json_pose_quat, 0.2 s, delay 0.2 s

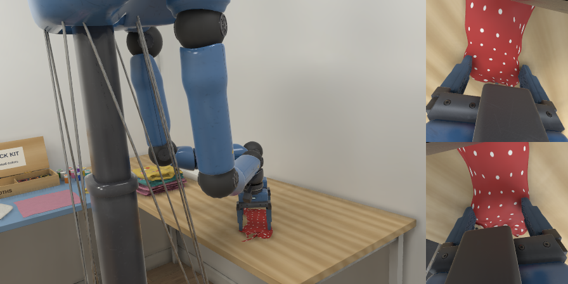R 337 31 813, 0 0 -100, 84 -53 0, 84. L 409 144 814, 0 1 -100, -84 54 1, 86. Base. Camera -304 -1041 1368, 42 88 -20, 89 -44 -7
{"right": {"position": [0.337, 0.031, 0.813], "rotation": [0.000, 0.876, 0.482, 0.002], "gripper": 0.084}, "left": {"position": [0.409, 0.144, 0.814], "rotation": [0.001, 0.480, -0.877, -0.003], "gripper": 0.086}, "base": [0.000, 0.000, 0.000]}

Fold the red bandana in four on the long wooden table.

{"right": {"position": [0.333, 0.021, 0.842], "rotation": [-0.001, 0.876, 0.482, -0.001], "gripper": 0.081}, "left": {"position": [0.406, 0.137, 0.842], "rotation": [0.002, 0.480, -0.877, -0.004], "gripper": 0.080}}
